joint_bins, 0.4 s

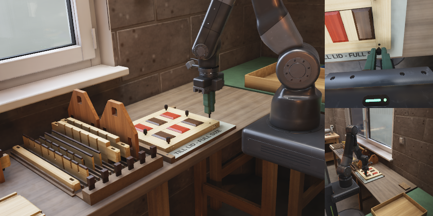R joints -25 31 125 0 24 26, 341 59 885, 0 0 -100, -1 -100 0, 11. Torso joints 484. Base. Camera -434 1043 1359, 67 -66 -35, -71 -70 -6

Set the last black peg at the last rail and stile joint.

128 135 129 128 120 128 1 128 128 128 128
